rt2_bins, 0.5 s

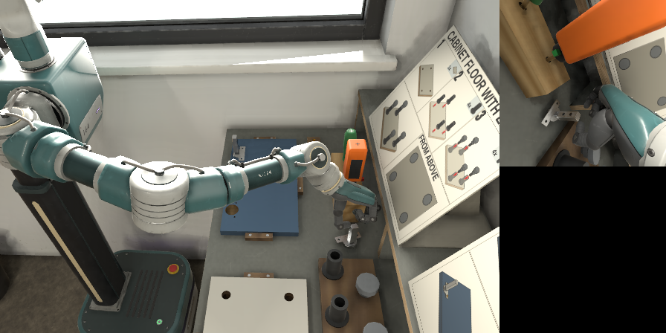R 756 -140 84, 14 -40 -91, 94 33 0, 18, tips 17 24 107, 17 71 108, 6 43 74, -10 40 66, -21 39 60. Base. Camera 608 -721 851, -11 70 -70, 99 10 -6

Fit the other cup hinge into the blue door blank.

0 127 128 115 128 128 128 208 128 128 128 128 127 128 128 128 128 128 128 128 128 128 128 128 128 128
